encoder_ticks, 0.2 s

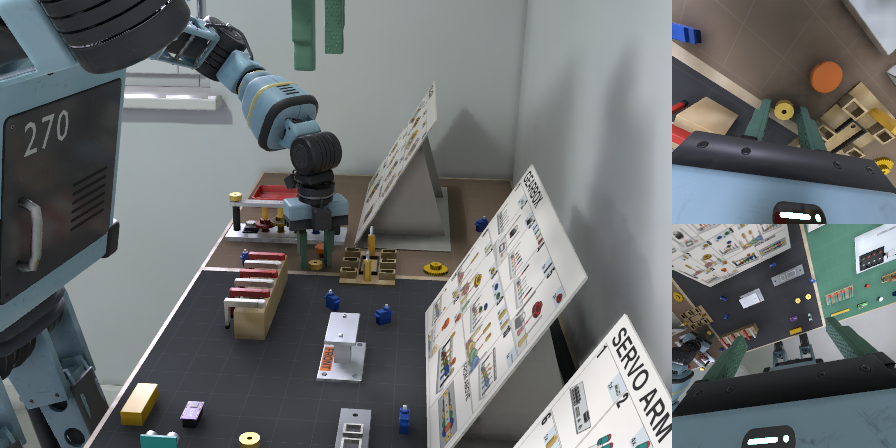R joints 115 14 -69 85 -78 114 -104, 430 -43 479, 0 0 -100, 0 -100 0, 110. L joints 24 78 -50 111 64 -63 157, 288 449 18, -1 1 -100, 84 55 -1, 37. Torso joints 504. Base. Camera 650 -871 600, -22 91 -35, 97 24 0
3351,2206,1258,3013,1162,3350,865,110,2320,2937,1485,3307,2773,1335,3834,37,504,0,0,2048

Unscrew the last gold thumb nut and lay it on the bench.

3351,2206,1258,3014,1162,3350,865,110,2325,2954,1488,3325,2784,1329,3795,37,504,0,0,2048
